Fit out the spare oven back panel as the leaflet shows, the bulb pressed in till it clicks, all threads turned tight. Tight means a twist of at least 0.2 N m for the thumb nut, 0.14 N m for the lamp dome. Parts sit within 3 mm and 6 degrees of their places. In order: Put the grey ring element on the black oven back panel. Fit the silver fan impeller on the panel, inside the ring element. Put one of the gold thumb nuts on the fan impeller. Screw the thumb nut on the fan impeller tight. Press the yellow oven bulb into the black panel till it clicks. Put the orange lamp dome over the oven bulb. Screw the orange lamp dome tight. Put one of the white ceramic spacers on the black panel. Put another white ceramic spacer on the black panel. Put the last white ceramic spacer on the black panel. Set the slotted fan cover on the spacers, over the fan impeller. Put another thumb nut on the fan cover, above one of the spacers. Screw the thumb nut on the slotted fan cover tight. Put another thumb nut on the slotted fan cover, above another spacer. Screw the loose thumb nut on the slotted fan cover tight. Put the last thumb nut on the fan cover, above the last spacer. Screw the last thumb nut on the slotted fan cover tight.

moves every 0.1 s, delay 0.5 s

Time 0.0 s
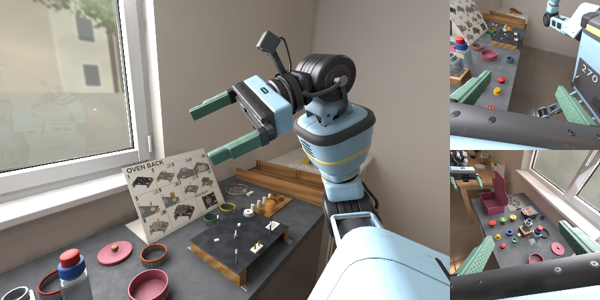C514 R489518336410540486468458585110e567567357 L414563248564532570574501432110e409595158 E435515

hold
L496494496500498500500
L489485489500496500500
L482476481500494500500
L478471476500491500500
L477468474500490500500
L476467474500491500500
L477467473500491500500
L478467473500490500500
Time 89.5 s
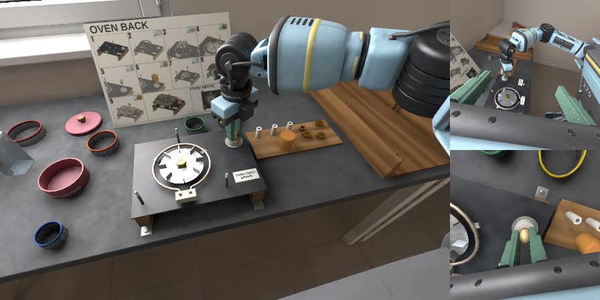C548 R507606354500600500574500567023e572539315 L428520309592532523524500403110e374562248 E486549

R505473500500499500506
R514478502500494500500
R523492503500488500513
R533502505500484500500
R538506506500483500506
R537507505500483500500
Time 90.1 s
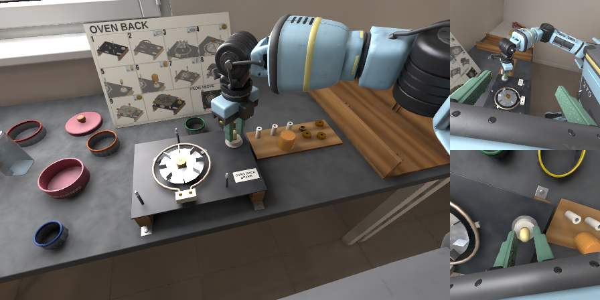C548 R507604353500600500574500567027e572538315 L428520309592532523524500403110e374562248 E486549

R532506505500484500507
R529505505500484499500
R528505504500483499500
R529505504500483500500
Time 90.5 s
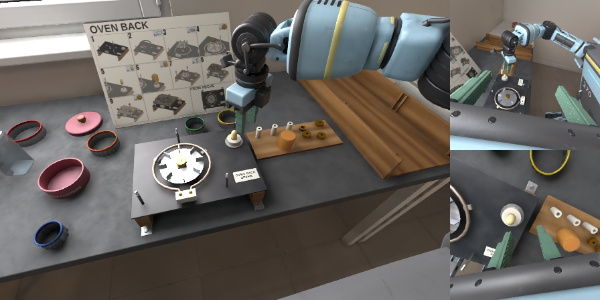C548 R516598355500600501562500578040e580535313 L428520309592532523524500403110e374562248 E486549

R529506504499484500511e517501493
R524505504499487500500
R517503503500490500500
R509502502
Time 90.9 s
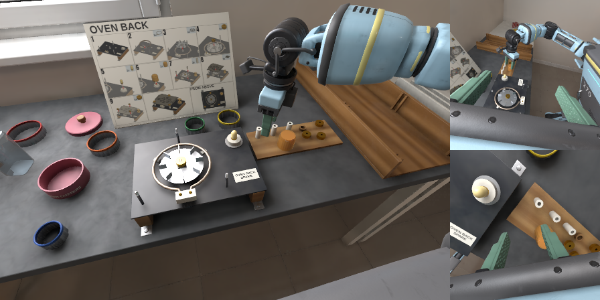C548 R531601357500600501541499591053e591537310 L428520309592532523524500403110e374562248 E486549

hold
R500499500500500500500
hold
R500502500
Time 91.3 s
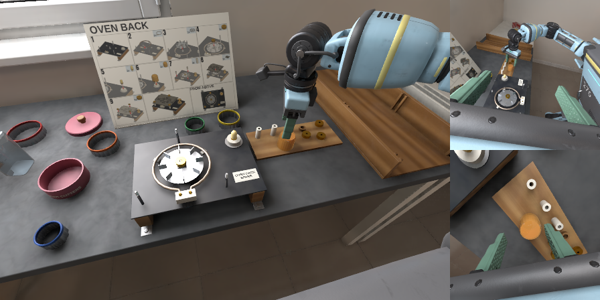C548 R543603358500600500518500598064e599539307 L428520309592532523524500403110e374562248 E486549

R500511501
R500520502
R500522502
R501520500
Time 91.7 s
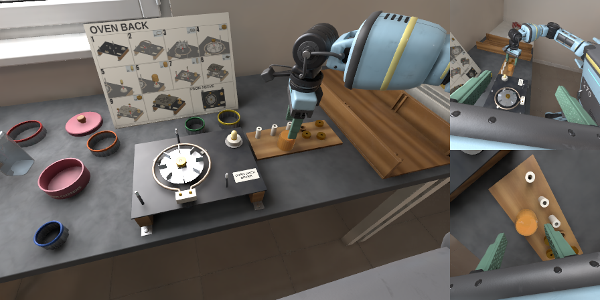C548 R546604359500600500514500599064e601539307 L428520309592532523524500403110e374562248 E486549

R500517500
R500515500
R500509500
R500503500
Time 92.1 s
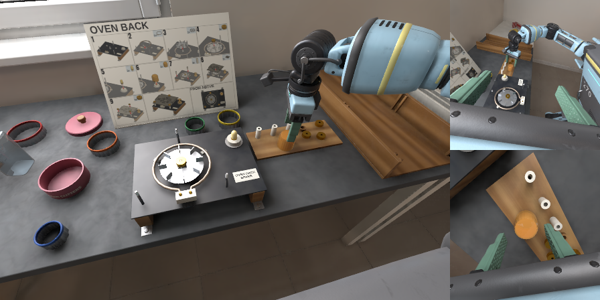C548 R546608359500600500514500599064e600541307 L428520309592532523524500403110e374562248 E486549

hold
R500500500500500500496
hold
R500500500500500500496
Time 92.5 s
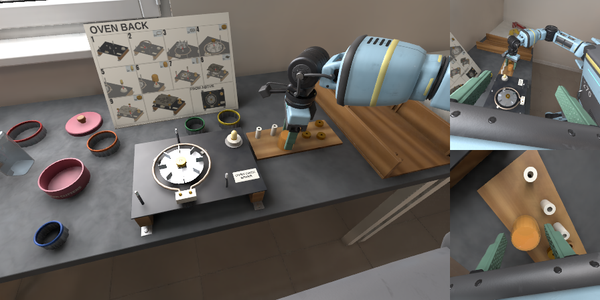C548 R546616360500600500514500599064e599545308 L428520309592532523524500403110e374562248 E486549

hold
R500500500500500500496
hold
R500500500500500500496
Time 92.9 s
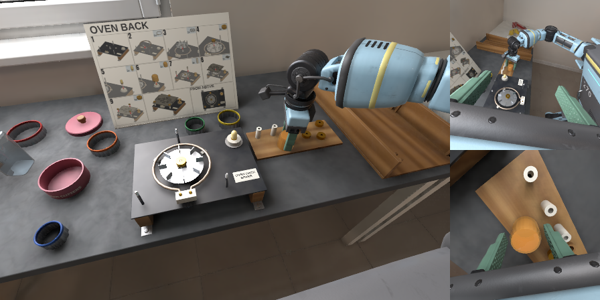C548 R546617360500600500514500599060e599545308 L428520309592532523524500403110e374562248 E486549

hold
R500500500500500500496
hold
hold
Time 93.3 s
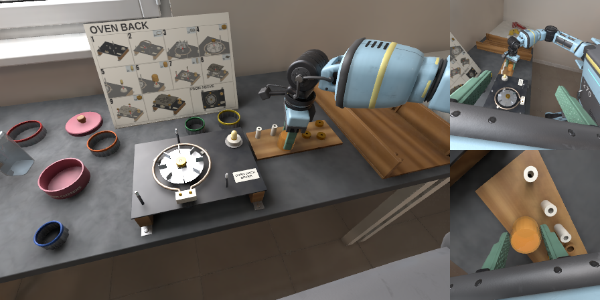C548 R546617360500600500514500599052e599545308 L428520309592532523524500403110e374562248 E486549

hold
R497485500500500500496
R493472499500499500500
R488472499500493500500
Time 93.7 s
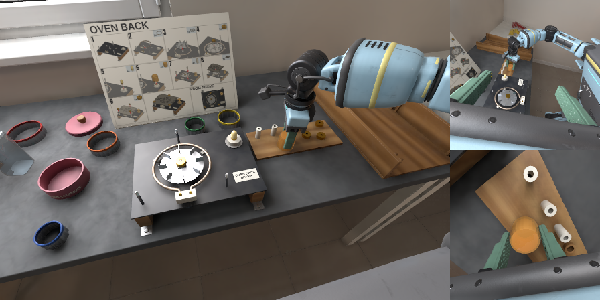C548 R546617360500600500514500599047e599545308 L428520309592532523524500403110e374562248 E486549

R484479498500486500500e490487504
R482482498500483500500e489488504
R480482498500482500500
R479483498500482500500
R478483498500482500500
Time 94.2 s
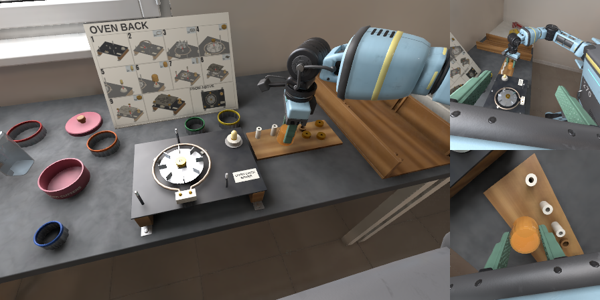C548 R544609359500600500512500599047e599543308 L428520309592532523524500403110e374562248 E486549

R477485498500482500500
R476486498500482500500
R473488497500481500500
R471490497500482500500
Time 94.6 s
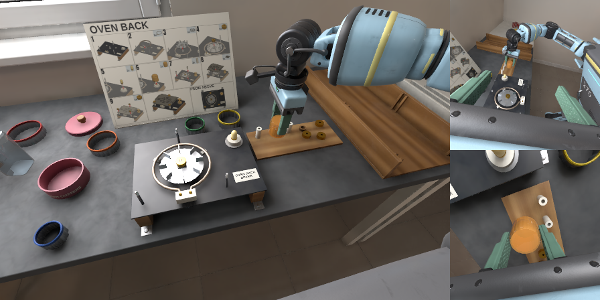C548 R535601359500600500486500599047e594538309 L428520309592532523524500403110e374562248 E486549

R472494497500482500500
R474497498500483500500
R479501498500487500500
R485502499500492501500
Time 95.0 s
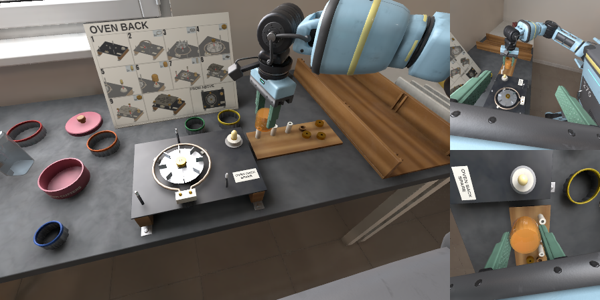C548 R526595358500600500462500593047e587535312 L428520309592532523524500403110e374562248 E486549

R492501499
hold
R500500500
hold
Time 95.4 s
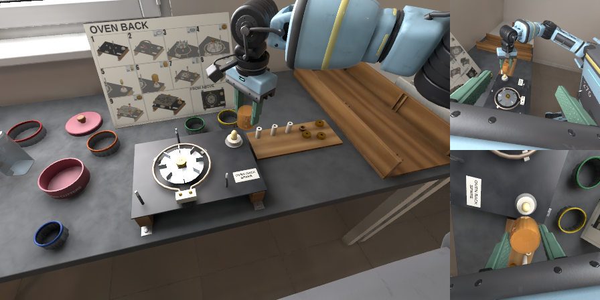C548 R513592357500600500436500577047e577535314 L428520309592532523524500403110e374562248 E486549

R499501499
R494504495500500499500
R489507490
R491512492
R497516497
R500517500
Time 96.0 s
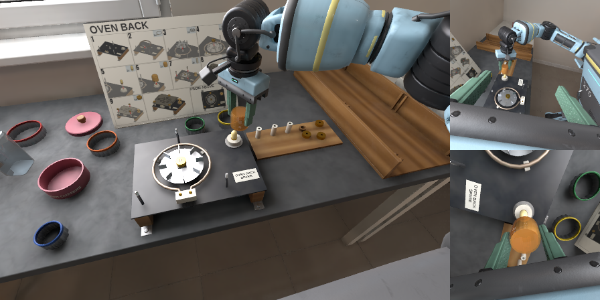C548 R510593356500600500433499574047e574535314 L428520309592532523524500403110e374562248 E486549

R500514500
R500508500
R500503500
hold
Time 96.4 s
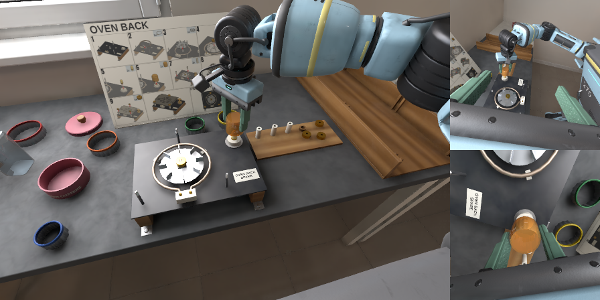C548 R507596354501600501433500574047e572536315 L428520309592532523524500403110e374562248 E486549

hold
hold
R500502500
R500504500e499497500
